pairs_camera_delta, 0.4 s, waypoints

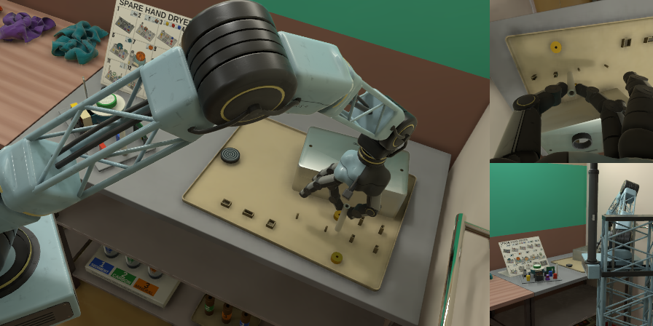R 243 106 1126, -13 67 73, -79 -51 33, 10, tips 0 -18 175, 30 100 174, 0 16 177, -30 101 174. Base. Camera 1823, 9 -69 -72

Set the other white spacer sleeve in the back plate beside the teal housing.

position x=-40 y=-52 z=-17 rotation rx=-0.1 ry=-0.1 rz=+0.1 grip=-10 thumb thumb_x=+0 thumb_y=+7 thumb_z=-2 index index_x=+0 index_y=-5 index_z=+3 middle middle_x=+0 middle_y=-10 middle_z=-4 ring ring_x=+0 ring_y=-3 ring_z=+2 | base forward=+0 left=+0 turn_left=+0.0
